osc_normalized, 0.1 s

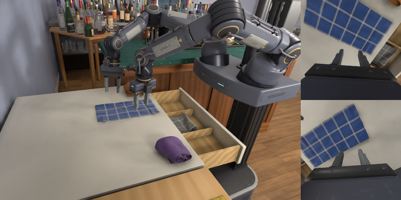R 639 -185 860, 12 19 -98, 88 -48 1, 46. L 549 -21 853, 2 -7 -100, -96 -29 0, 46. Base. Camera 837 680 1301, -37 -79 -49, -91 41 4

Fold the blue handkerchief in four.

[-0.041, -0.001, -0.009, -0.002, 0.011, 0.108, 0.17, 0.036, 0.005, -0.008, 0.002, 0.004, -0.095, 0.16, 0.000, 0.000, 0.000]
